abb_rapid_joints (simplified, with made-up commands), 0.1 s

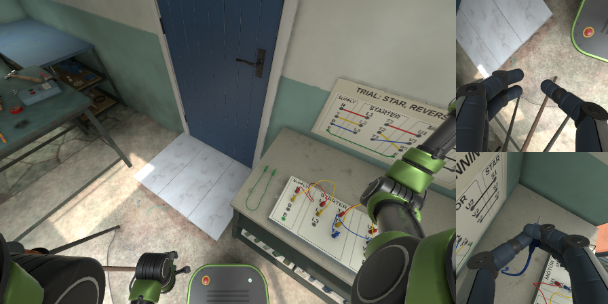R joints 45 49 91 -7 -100 117, 476 -758 1186, -30 -61 -73, -95 10 31, 0, tips 0 -8 145, 12 -1 142, -12 13 147. L joints -3 -48 129 4 -95 13, 193 220 752, 43 7 -90, -89 -16 -44, 21, tips 0 20 145, 12 -19 147, -12 -19 147. Torso joints 609. Base. Head 0 53. Camera 106 -2 1607, 60 0 -80, 0 -100 0
T_ROB_R: MoveAbsJ [44.8,49.0,91.1,-6.6,-99.6,117.4], v10, fine, tool0;
T_ROB_R: g_MoveTo 0.0;
T_ROB_R: Set_thumb [0.0,-8.1,144.5];
T_ROB_R: Set_index [11.5,-1.3,142.2];
T_ROB_R: Set_middle [-11.5,13.2,147.2];
T_ROB_L: MoveAbsJ [-2.9,-48.2,129.4,3.5,-94.9,12.5], v10, fine, tool0;
T_ROB_L: g_MoveTo 21.3;
T_ROB_L: Set_thumb [0.0,19.6,145.0];
T_ROB_L: Set_index [11.5,-18.6,147.0];
T_ROB_L: Set_middle [-11.5,-19.0,146.8];
Set_torso [609.1];
Set_base [0.0,0.0,0.0];
Set_head [0.0,52.7];

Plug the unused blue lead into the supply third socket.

T_ROB_R: Set_thumb [0.0,1.6,140.1];
T_ROB_R: Set_index [11.5,-2.5,141.3];
T_ROB_R: Set_middle [-11.5,-6.9,138.3];
T_ROB_L: g_MoveTo 21.2;
T_ROB_L: Set_thumb [0.0,19.7,144.9];
T_ROB_L: Set_index [11.5,-18.5,147.0];
T_ROB_L: Set_middle [-11.5,-19.9,146.9];
